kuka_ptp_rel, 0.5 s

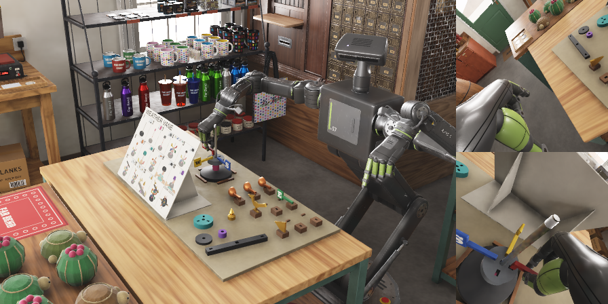R joints 82 76 -77 113 65 -64 44, 493 -344 119, 4 3 -100, 100 -2 4, 0, tips 15 36 124, 16 54 126, 6 45 63, -10 43 56, -22 41 51. L joints 15 87 25 117 89 -94 25, 371 414 273, 0 0 -100, -100 0 0, 72, tips 15 12 123, 15 -106 124, 6 -43 74, -10 -40 66, -22 -39 60. Torso joints 355. Base. Camera 1507 1309 1008, -50 -75 -42, -83 56 0

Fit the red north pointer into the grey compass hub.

R: PTP_REL {A1 -0.97, A2 0.14, A3 -0.40, A4 0.06, A5 -0.86, A6 1.36, A7 0.04}
R: GRIP(0.3)
L: GRIP(71.6)
